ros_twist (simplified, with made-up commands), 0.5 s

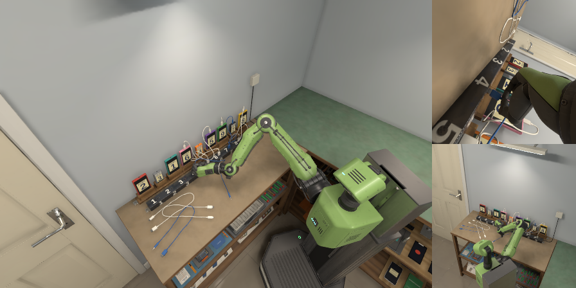R 571 -494 76, 41 -88 -22, 90 43 0, 0, tips 17 38 107, 19 51 109, 7 44 63, -10 43 56. Base. Camera 631 301 1041, -16 -68 -72, -97 25 -3

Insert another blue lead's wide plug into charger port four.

twist: {linear: {x: -0.002, y: 0.008, z: -0.004}, angular: {x: 0.00, y: 0.01, z: 0.01}}
gripper: {position: 0.000}
thumb: {thumb_x: 0.000, thumb_y: 0.000, thumb_z: 0.000}
index: {index_x: 0.000, index_y: 0.000, index_z: 0.000}
middle: {middle_x: 0.000, middle_y: 0.000, middle_z: 0.000}
ring: {ring_x: 0.000, ring_y: 0.000, ring_z: 0.000}
cmd_vel: {linear: {x: 0.000, y: 0.000}, angular: {z: 0.000}}
